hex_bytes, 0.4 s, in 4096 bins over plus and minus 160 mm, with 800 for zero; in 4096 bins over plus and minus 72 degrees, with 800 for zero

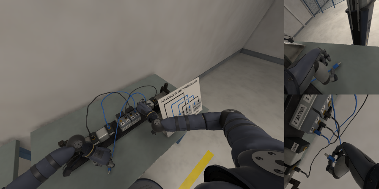R 20 545 469, 20 18 96, -98 2 20, 2, tips 21 34 106, 19 57 107, 6 45 63, -10 43 56, -22 42 51. L -202 684 121, -2 99 -14, -99 0 13, 16, tips 17 -25 106, 17 -69 108, 6 -44 74, -10 -40 66, -21 -39 60. Base. Camera 745, 0 71 70, 100 0 0

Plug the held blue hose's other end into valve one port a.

8057FC7FB7FC7FF7F9FFF8008008008008008008008008008008008008008008007CB7B58D580E80079DD54800800800800800800800800800800800800800800800800800800
